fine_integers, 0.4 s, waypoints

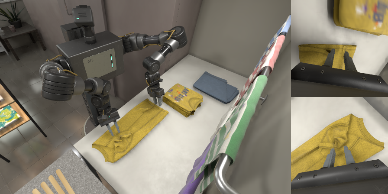R 485 -155 874, 56 -3 -83, -21 -97 -11, 28. L 483 192 869, 33 4 -94, 94 6 33, 29. Base. Camera 929 -361 1649, -50 48 -72, 66 75 4
48542,-15531,87413,-29427,3626,-8981,2815,48276,19235,86913,19823,21158,3759,2932,0,0,0

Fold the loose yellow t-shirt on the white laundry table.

47990,-15626,91467,-29959,5597,-4801,2815,47061,18249,91365,23520,19419,1964,2932,4,0,-3
